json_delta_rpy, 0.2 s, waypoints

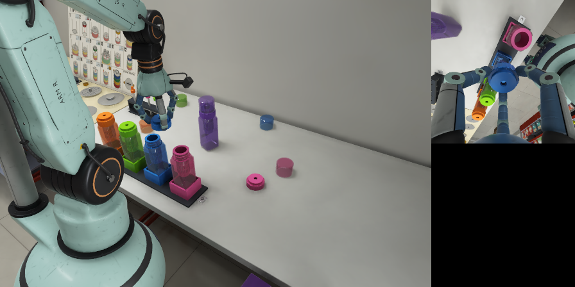R 245 54 229, 0 -1 -100, -100 6 0, 50, tips 0 -32 146, 29 17 146, -29 16 146. Base. Camera -244 -507 671, 64 49 -59, 58 -81 -5

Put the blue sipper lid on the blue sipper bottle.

{"arm": {"position": {"x": -7.6, "y": 32.5, "z": -10.9}, "rotation": {"roll": 0.4, "pitch": 0.2, "yaw": 10.8}, "grip": 0.25, "thumb": {"thumb_x": 0.0, "thumb_y": 11.6, "thumb_z": -3.6}, "index": {"index_x": -14.9, "index_y": -8.7, "index_z": -5.7}, "middle": {"middle_x": 15.7, "middle_y": -8.4, "middle_z": -5.9}}}
